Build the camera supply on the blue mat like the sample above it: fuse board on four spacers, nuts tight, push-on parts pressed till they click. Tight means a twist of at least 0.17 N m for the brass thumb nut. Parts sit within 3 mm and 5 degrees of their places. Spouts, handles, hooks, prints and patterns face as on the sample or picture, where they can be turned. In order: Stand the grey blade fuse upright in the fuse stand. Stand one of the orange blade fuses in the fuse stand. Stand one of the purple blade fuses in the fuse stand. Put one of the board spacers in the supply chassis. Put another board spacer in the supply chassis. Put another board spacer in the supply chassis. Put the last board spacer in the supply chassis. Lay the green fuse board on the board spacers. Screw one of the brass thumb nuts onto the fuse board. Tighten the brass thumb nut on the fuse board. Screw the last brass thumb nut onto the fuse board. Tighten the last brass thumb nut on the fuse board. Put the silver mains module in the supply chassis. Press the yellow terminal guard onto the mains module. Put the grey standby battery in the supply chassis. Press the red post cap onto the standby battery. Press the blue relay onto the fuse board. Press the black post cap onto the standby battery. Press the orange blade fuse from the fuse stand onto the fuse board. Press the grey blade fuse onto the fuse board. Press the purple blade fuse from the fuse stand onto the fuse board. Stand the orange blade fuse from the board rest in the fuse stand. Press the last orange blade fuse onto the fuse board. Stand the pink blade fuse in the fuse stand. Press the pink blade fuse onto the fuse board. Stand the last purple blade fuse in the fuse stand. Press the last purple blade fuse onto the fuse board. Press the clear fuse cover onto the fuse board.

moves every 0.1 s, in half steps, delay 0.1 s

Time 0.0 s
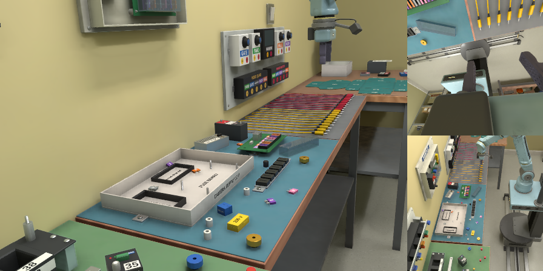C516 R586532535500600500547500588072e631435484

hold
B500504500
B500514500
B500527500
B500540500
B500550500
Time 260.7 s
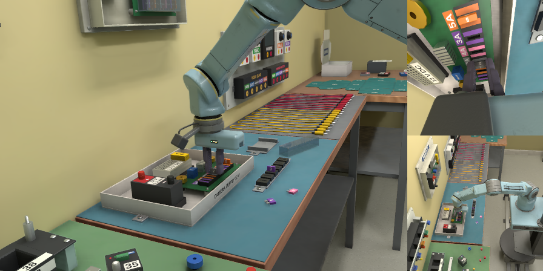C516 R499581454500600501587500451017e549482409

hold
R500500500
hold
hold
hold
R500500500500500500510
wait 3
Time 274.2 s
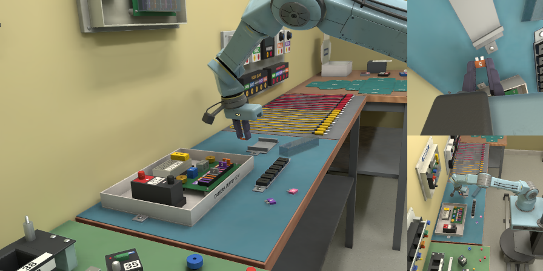C516 R523577507516598509571495430017e546490438

R504492438472494521500
R504492438471494523500
R506492437471494523500
R506494437471492523500
R504492438473492522500
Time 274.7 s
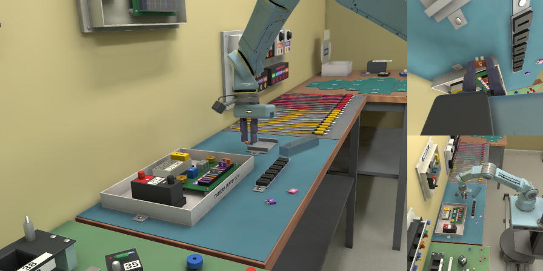C516 R524575489495598482577492436017e555475441

R504492438473494522500
R504494438470494521500
R504494438470494521500
R504494438471492523500
R506496437471492523500
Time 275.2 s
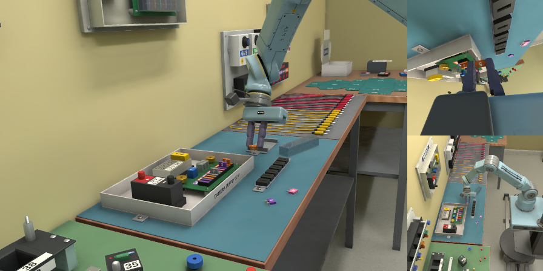C516 R525574472477587456582493444017e564467449

R504500438471494523500
R504506438473494522500
R505512439473494522500e498520531
R503522446474494520500e491532536
R502530458478494516500
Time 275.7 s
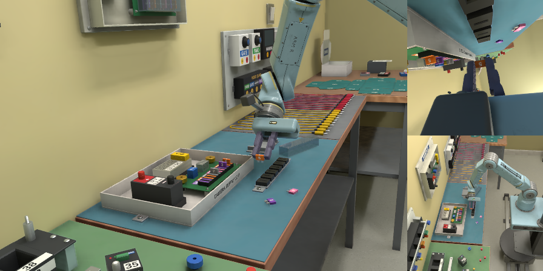C516 R526575454464566434587498450017e567468457

R501528478486496513500
R502522490492498508500
R503514497
R499506498498500501500
hold
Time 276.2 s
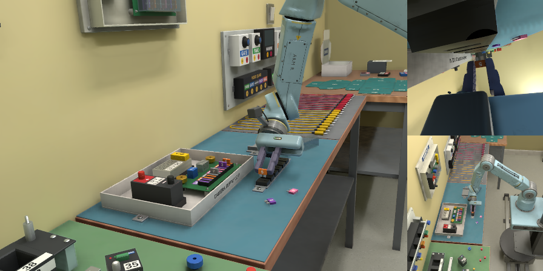C516 R526581450461556427588500453017e565476465

R501500502
hold
hold
R500504500
R500508500
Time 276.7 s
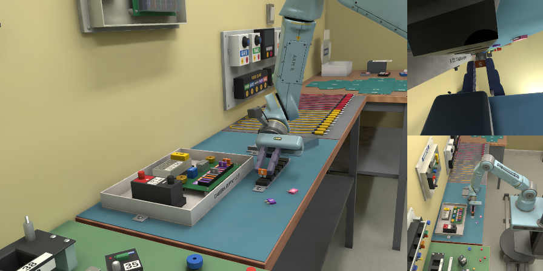C516 R527581450461556427588500453017e565476465

R500510500
R500508500
R500506500
R500506500
hold
